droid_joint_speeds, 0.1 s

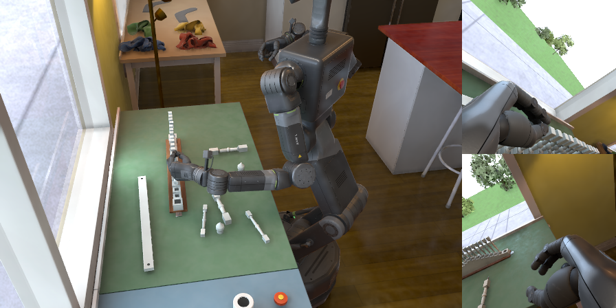R joints 1 52 16 105 111 -76 14, 370 -296 1077, -22 84 -50, 97 25 0, 24, tips 15 27 124, 24 66 125, 6 66 125, -10 40 66, -22 39 59. L joints -26 4 60 111 102 -55 15, 271 469 995, 79 -61 -7, -61 -79 4, 0, tips 15 -41 124, 24 -50 125, 7 -51 125, -10 -40 61, -21 -39 56. Torso joints 376. Base. Camera -608 1332 1893, 48 -65 -59, -81 -59 0

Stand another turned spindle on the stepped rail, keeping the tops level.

[0.01, 0.00, -0.02, 0.01, -0.01, 0.01, 0.01, 0.75, 0.000, 0.000, 0.000, 0.000, 0.000, 0.000, 0.000, 0.000, 0.000, 0.000, 0.000, 0.000, 0.000, 0.000, 0.000, 0.00, 0.01, 0.00, -0.02, 0.01, 0.00, 0.00, 1.00, 0.000, 0.000, 0.000, 0.000, 0.000, 0.000, 0.000, 0.000, 0.000, 0.000, 0.000, 0.000, 0.000, 0.000, 0.000, -0.001, 0.000, 0.000, 0.00]
